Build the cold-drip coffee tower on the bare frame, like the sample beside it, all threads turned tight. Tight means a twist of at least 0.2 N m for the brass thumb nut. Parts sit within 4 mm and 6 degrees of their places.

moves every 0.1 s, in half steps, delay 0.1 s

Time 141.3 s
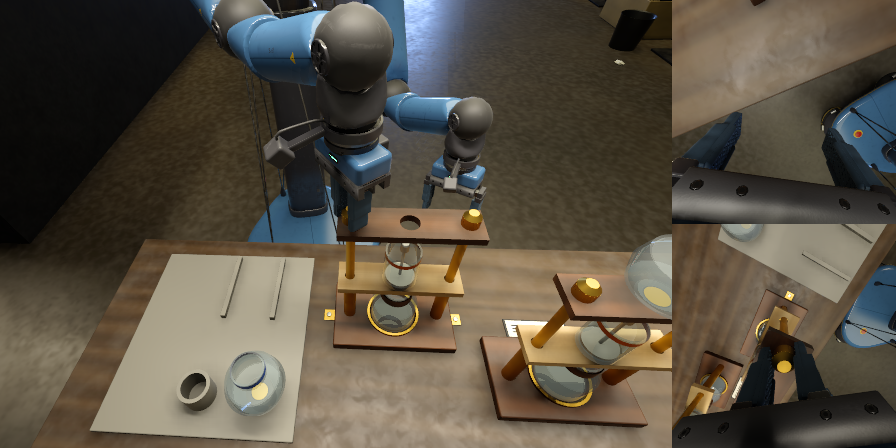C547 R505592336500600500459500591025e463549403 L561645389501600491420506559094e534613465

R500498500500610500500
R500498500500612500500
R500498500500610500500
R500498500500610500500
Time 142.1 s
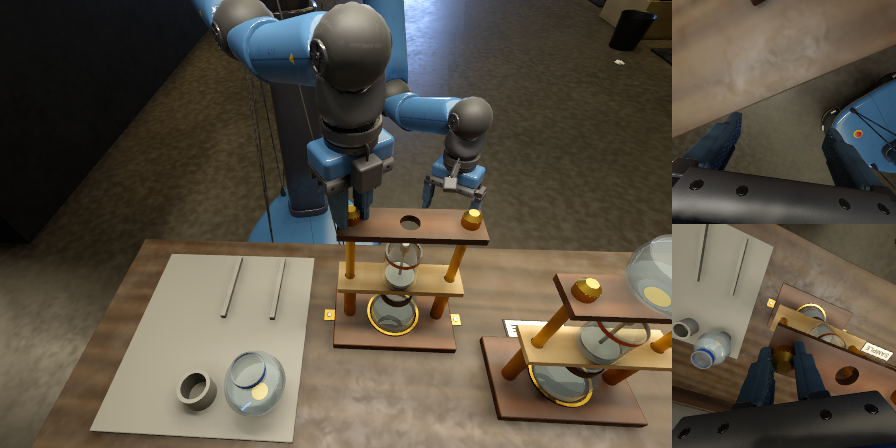C547 R505592336501600500595499531025e463550403 L561645389501600491420506559094e534613465

R500498500500610500500
R499498499501610501500
R499498499501610501500
R499498499500612500500
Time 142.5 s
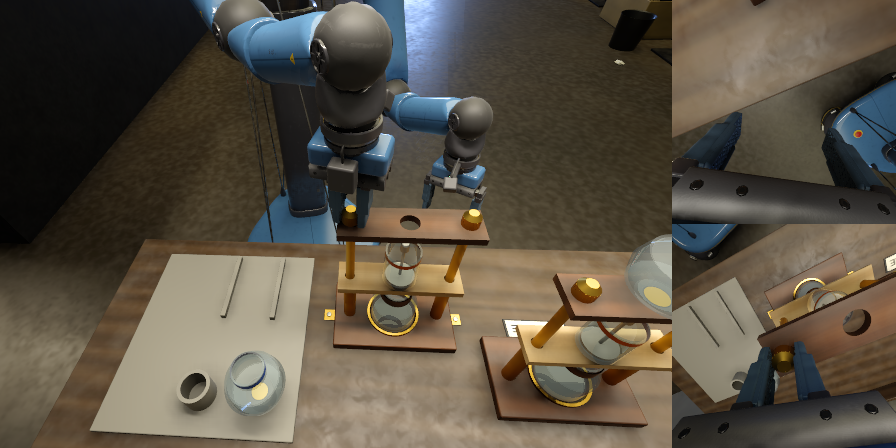C547 R505592336500600500587500451025e463549403 L562645389501600491420506559094e534613465

R499498499499612501500
R499498499499610501500
R499498499500610500500
R499496499500610500500
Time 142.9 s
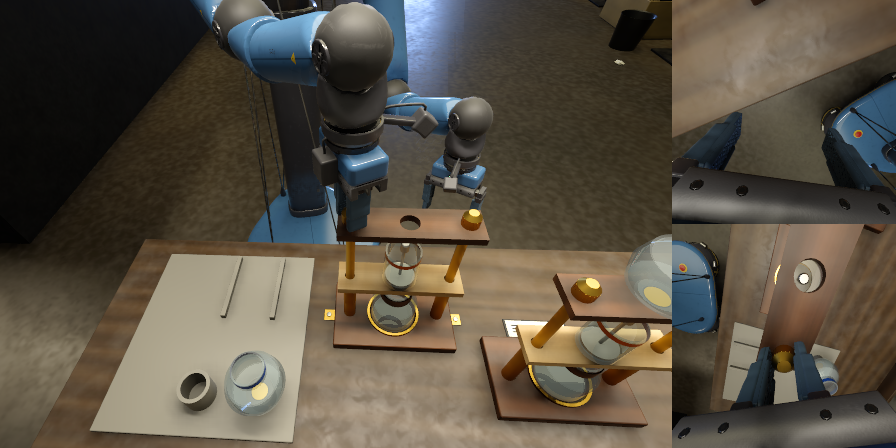C547 R505592336500600500521500402025e463550403 L562645389501600491420506559094e534613465

R497496500500610500500
R497496500500610500500
R499496501500604500500
R499496501500564500500
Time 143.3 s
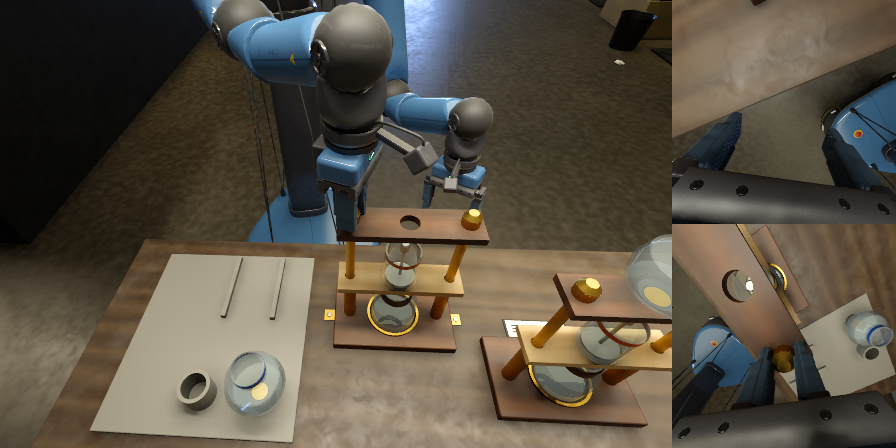C547 R505592336501600500442500418025e463550403 L562645389501600491420506559094e534613465

R499496501500522500500
hold
hold
R499496501500502500510
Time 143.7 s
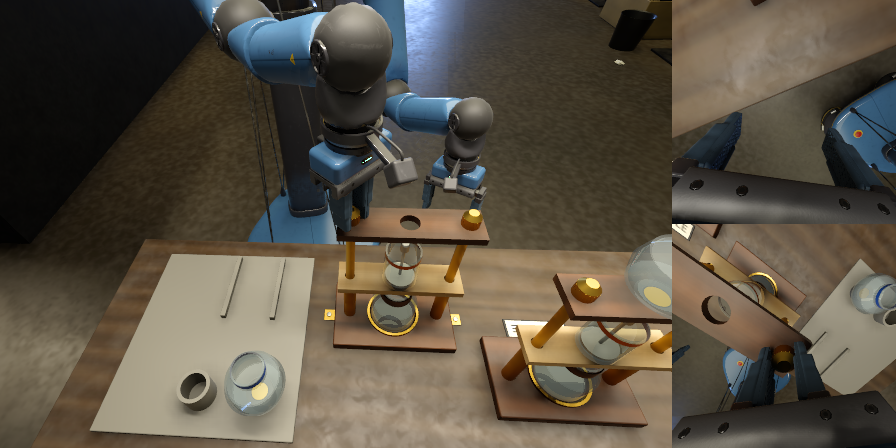C547 R505592336501600500428500431025e463550403 L562645389501600491420506559094e534613465

R499496501500498500508
R499496501500458500500
R499496501500414500500
R499498501500394500500
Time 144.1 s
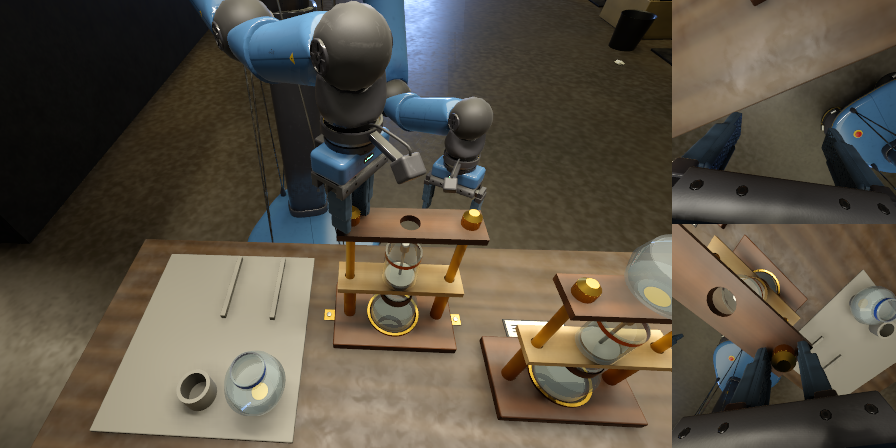C547 R505591336501600500453500412033e463550403 L561645389501600491420506559094e534613465

R499502501500390500500
R500502500500390500500
R500500500500390500500
R500498500500390500500
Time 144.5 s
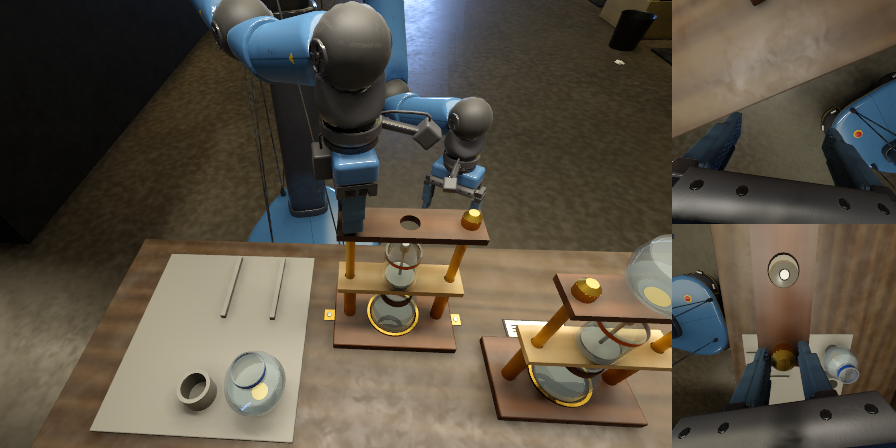C547 R505592336501600500534500406033e463550403 L561645389501600491420506559094e534613465

R499500501500390500500
R499500501500390500500
R500500500500390500500
R501498501500390500500
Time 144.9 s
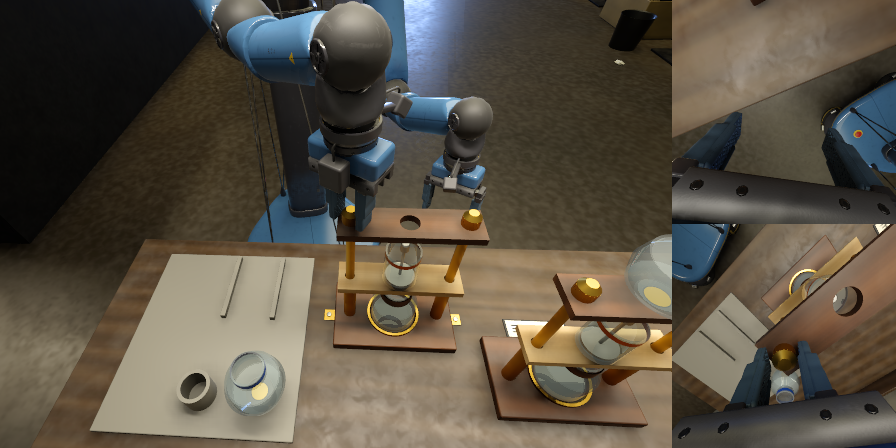C547 R505592336500600500593500462033e463549403 L561645389501600491420506559094e534613465

R501498501500390500500
R500500500500388500500
R500500500500390500500
R499498501499390499500
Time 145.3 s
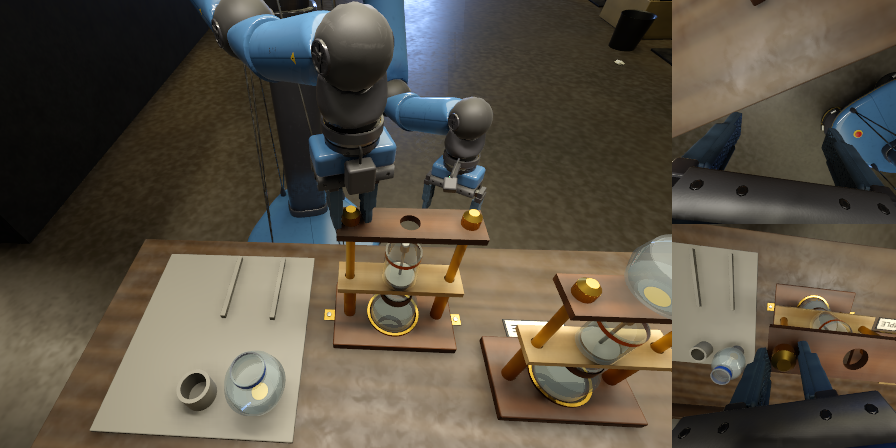C547 R505592336500600500590500544033e464549403 L561645389501600491420506559094e534613465

R499498501499390499500
R500500500500390500500
R500498500500390500500
R500498500500390500500
